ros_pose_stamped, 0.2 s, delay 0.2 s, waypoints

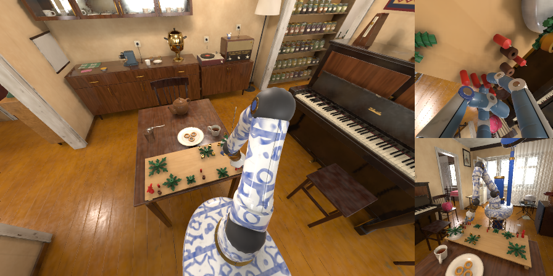R 378 -203 57, 7 -42 -91, 14 -89 42, 22, tips 0 29 102, 13 7 148, -13 7 147. Base. Head -18 47. Camera 16 126 778, 65 -21 -73, -31 -95 0
pose: {position: {x: 0.3784, y: -0.2028, z: 0.0572}, orientation: {x: 0.973, y: 0.077, z: 0.018, w: 0.216}}
gripper: {position: 0.0222}
thumb: {thumb_x: 0.0000, thumb_y: 0.0287, thumb_z: 0.1022}
index: {index_x: 0.0125, index_y: 0.0069, index_z: 0.1477}
middle: {middle_x: -0.0126, middle_y: 0.0068, middle_z: 0.1473}
base: {forward: 0.0000, left: 0.0000, turn_left: 0.000}
head: {pan: -0.313, tilt: 0.820}

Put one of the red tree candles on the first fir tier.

pose: {position: {x: 0.3785, y: -0.2030, z: 0.0575}, orientation: {x: 0.973, y: 0.078, z: 0.017, w: 0.216}}
gripper: {position: 0.0049}
thumb: {thumb_x: 0.0000, thumb_y: 0.0288, thumb_z: 0.1021}
index: {index_x: 0.0018, index_y: 0.0023, index_z: 0.1424}
middle: {middle_x: -0.0013, middle_y: 0.0020, middle_z: 0.1430}
base: {forward: 0.0003, left: -0.0001, turn_left: -0.001}
